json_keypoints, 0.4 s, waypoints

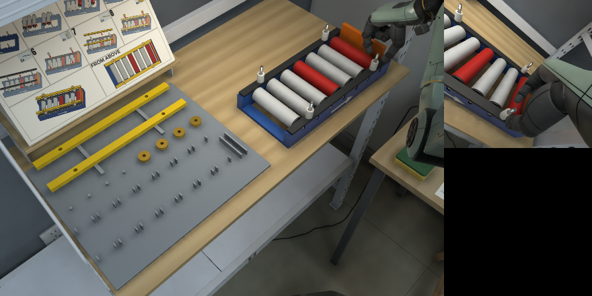R 626 -129 115, 0 -2 -100, 82 57 -1, 15, tips 20 31 149, 21 80 150, 8 51 80, -14 51 72. Base. Camera -195 378 855, 60 -7 -80, -12 -99 -1
{"arm": {"points": [625.6, -126.3, 234.8, 611.1, -138.9, 115.0, 640.2, -118.6, 114.6], "thumb": [20.5, 31.2, 148.7], "index": [20.9, 80.0, 150.2], "middle": [8.5, 51.5, 80.2], "ring": [-13.6, 50.6, 72.1]}, "base": [0.0, 0.0, 0.000]}

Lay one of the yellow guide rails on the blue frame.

{"arm": {"points": [612.8, -62.8, 265.4, 598.0, -75.3, 145.6, 627.3, -54.9, 145.2], "thumb": [19.9, 31.4, 148.7], "index": [20.7, 80.8, 150.2], "middle": [7.5, 51.8, 87.6], "ring": [-13.6, 48.4, 78.9]}, "base": [0.4, 0.0, 0.000]}
